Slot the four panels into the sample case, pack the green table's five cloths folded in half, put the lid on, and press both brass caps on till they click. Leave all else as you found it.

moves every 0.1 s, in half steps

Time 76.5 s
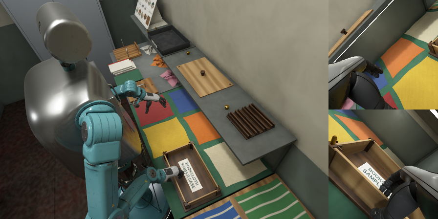C547 R482753357508600505591490540039t514520624i521574625m504574625e431668289 L461712447500600500406500465096t515512623i521394624m504394625e367680443

hold
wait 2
R500482500 L500502506t500495501i500505501m500506500
R500460500 L502504514500498500500t500489501i500511501m500511500
R500438504 L501506523t500489501i500512501m500512500
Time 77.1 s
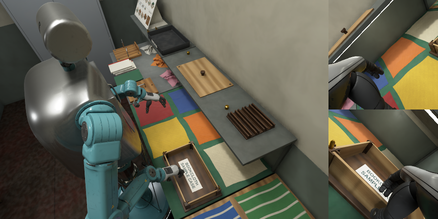C547 R482749357509600505591490540039t514520624i521574625m504574625e431666286 L461713449500600500407500464093t515507624i521400625m504399625e367680444

R501426513 L502506530500496500500t500487500i500512500m500512500
R503432542e519504499 L501508534500496500500t500488500i500511500m500512500
R504446572499498503500e522528532 L502508536500496500500t500488500i500511500m500512500
R506464593497496503500e518544560 L501508539500494500500t500487500i500511500m500512500
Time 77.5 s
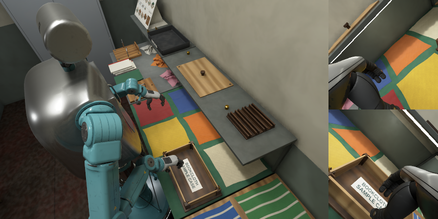C547 R482735365508600504591491541039t514520624i521574625m504574625e434667286 L461714455500600500408500462063t515492624i521415626m504414625e367679447

R505476600497496503500e515548576 L503508538t500488500i500511500m500512500
R504482602499496503500e514546585 L503510538500496500500t500494500i500504500m500502500
R505482600499496503500e513542588 L503510538500496500500t500501500i500501500m500501500
R505482600499496503500e514536592 L501510539500494500500t500498500i500502500m500502500
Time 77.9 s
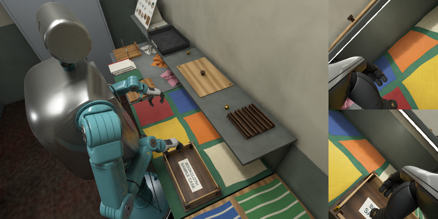C547 R483731386506600503590494544039t515520624i521574625m504574625e437677304 L462716464500600500409500459045t515483624i521423626m504422625e368679451

R506482602499496503500e522528593 L501508539500494500500t500493499i500507499m500505499
R506482602499496503500e546520589 L503508538t500499500i500502500m500502500
R505484600499496503500e566512585 L502508536500496500500t500495499i500504499m500502499
R507484599499496503500e554506588 L502508536500494500500t500501500i500498500m500500501
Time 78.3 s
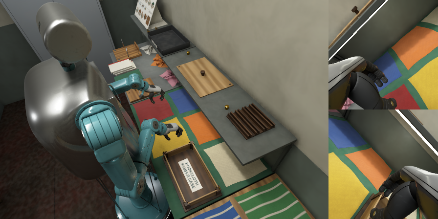C547 R485727408504600502589496546039t515520624i521574625m504574625e446681324 L462718472500600500410500456039t515480624i521427625m504425625e368678454

R505482600500496504500e529500596 L503508538500494500500t500501500i500499500
R503482601e518494599 L501508539502496499500
R502482599499496503500e527484595 L500508537502496499500
R505484589499496503500e544478584 L501508532500496500500
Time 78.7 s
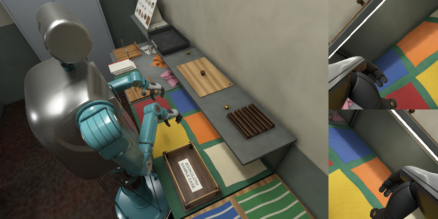C547 R485724430501600500588499548039t515520624i521574625m504574625e452680344 L462720480500600500412500452039t515480624i521426625m504426626e369677457

R506486576499496503500e551474570 L502508530500496500500
R504490557e546474552 L503504523500496500500
R502492540e535478537 L502502514
R502496521
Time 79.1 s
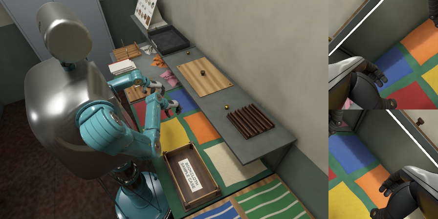C547 R486721443500600500587500550039t515520624i521574625m504574625e462675357 L463721485500600500413500450040t515480624i521426625m504426626e370677459

hold
L500500500
hold
B499499499
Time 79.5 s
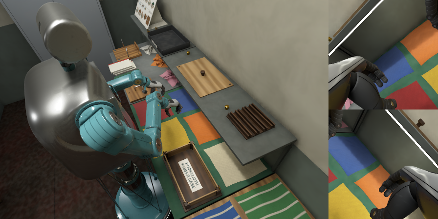C547 R486721443500600500587500550039t515520624i521574625m504574625e462674357 L463721485500600500413500450040t515480624i521426625m504426626e370677459

B491496491
B477491478
B464486466
B457483460
